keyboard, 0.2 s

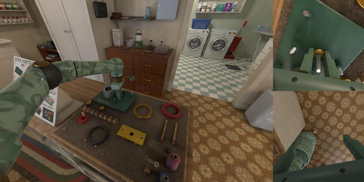R 447 237 23, 0 100 -1, 91 0 -41, 110. L -109 429 507, -1 100 0, -17 0 -99, 23. Base. Camera 469, 0 60 80, 100 0 0

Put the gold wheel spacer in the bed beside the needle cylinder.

L> x23
